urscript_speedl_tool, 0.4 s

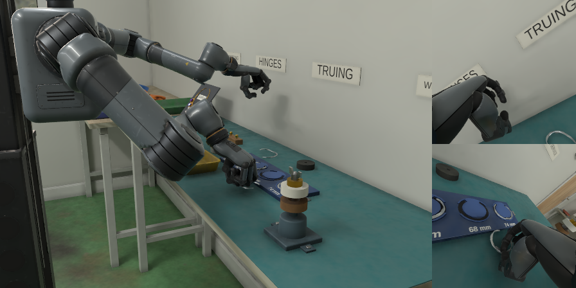R 63 422 1048, -1 100 1, 89 1 -46, 0, tips 17 38 107, 24 52 109, 6 44 69, -13 42 61. L 148 231 1423, 36 93 11, -80 36 -47, 7, tips 17 -30 108, 25 -63 109, 6 -44 75, -13 -40 67. Camera 433, 0 27 96, 100 1 0

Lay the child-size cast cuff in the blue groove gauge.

speedl(in_tool([-0.001, 0.000, -0.038, 0.00, 0.00, 0.00]), a=5) # right
rq_move(254) # right
set_thumb([0.000, 0.000, 0.000]) # right
set_index([0.000, 0.000, 0.000]) # right
set_middle([0.000, 0.000, 0.000]) # right
set_ring([0.000, -0.003, 0.002]) # right
speedl(in_tool([0.000, 0.000, 0.000, 0.00, 0.00, 0.00]), a=5) # left
rq_move(238) # left
set_thumb([0.000, 0.000, 0.000]) # left
set_index([0.000, 0.000, 0.000]) # left
set_middle([0.000, 0.000, 0.000]) # left
set_ring([0.000, 0.000, 0.000]) # left
